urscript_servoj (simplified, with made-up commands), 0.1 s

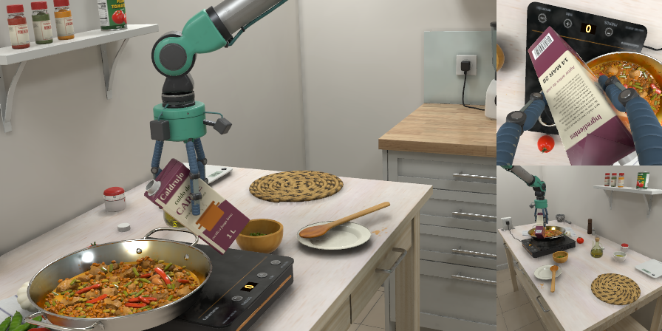R joints -75 28 17 75 1 59 -24, 238 797 226, -1 2 -100, -99 -16 0, 83. Torso joints 183. Camera -1115 1041 700, 92 -26 -28, -29 -96 -7
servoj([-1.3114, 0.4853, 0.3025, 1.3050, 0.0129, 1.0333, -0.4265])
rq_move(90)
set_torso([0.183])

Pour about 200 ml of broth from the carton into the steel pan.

servoj([-1.3281, 0.5746, 0.2752, 1.2297, -0.0461, 1.1763, -0.3828])
rq_move(109)
